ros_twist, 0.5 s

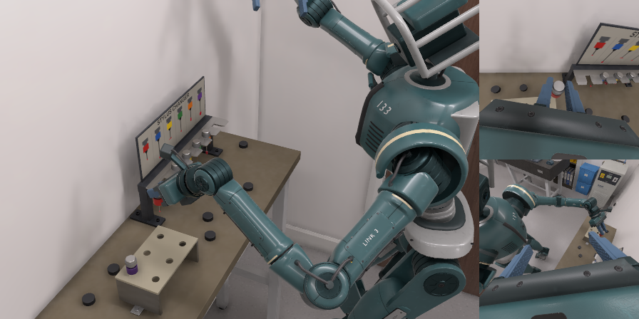R 377 -80 531, -21 77 -61, 89 41 21, 110. L 611 235 206, 71 -41 -58, -50 -86 0, 24. Base. Camera 285 1154 982, 12 -80 -59, -99 -15 1

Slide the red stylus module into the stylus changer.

right_twist: {linear: {x: 0.000, y: 0.000, z: 0.000}, angular: {x: 0.00, y: 0.00, z: 0.00}}
right_gripper: {position: 0.110}
left_twist: {linear: {x: -0.038, y: -0.192, z: -0.099}, angular: {x: 0.00, y: 0.00, z: 0.00}}
left_gripper: {position: 0.000}
cmd_vel: {linear: {x: 0.000, y: 0.000}, angular: {z: 0.000}}
